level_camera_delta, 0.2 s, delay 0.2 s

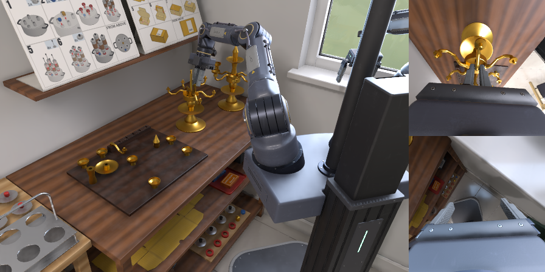R 593 495 1199, -2 97 26, 100 0 8, 110. L -20 598 1355, -22 93 -30, 80 0 -60, 11. Base. Camera 799, 2 54 84, 100 -3 0

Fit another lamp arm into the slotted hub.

R500500500 L498507501501497499489 B500500500
